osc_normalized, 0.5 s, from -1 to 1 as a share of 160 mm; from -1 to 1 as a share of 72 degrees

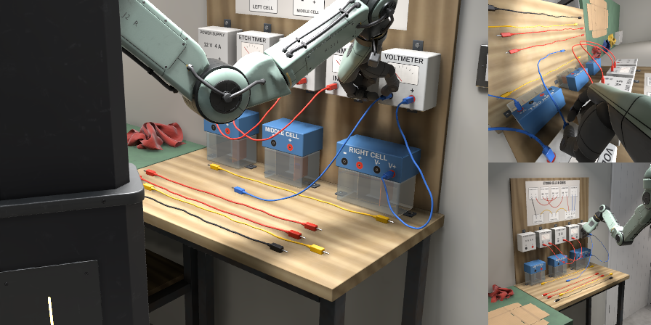R 274 -696 270, 14 -72 -68, 79 50 -36, 3, tips 22 39 129, 25 68 131, 8 55 76, -13 52 68. Base. Camera -955 -40 592, 91 -26 -33, -27 -96 0

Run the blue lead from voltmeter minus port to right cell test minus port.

[-0.060, 0.532, -0.253, 0.206, -0.127, -0.319, 0.83, -0.002, -0.019, 0.003, -0.012, 0.058, -0.006, 0.000, -0.012, 0.070, 0.000, -0.013, 0.052, 0.000, 0.000, 0.000]
